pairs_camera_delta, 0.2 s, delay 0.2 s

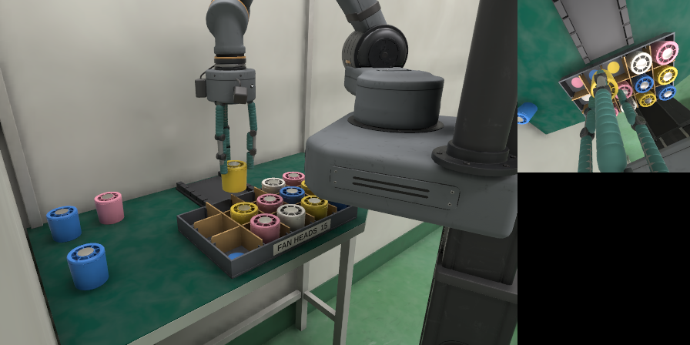R -55 -22 760, 1 94 35, 53 -30 79, 56. Base. Camera 389, -1 -93 -36

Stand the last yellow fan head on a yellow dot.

position x=+36 y=-7 z=+16 rotation rx=+0.0 ry=+0.1 rz=-0.3 grip=-6
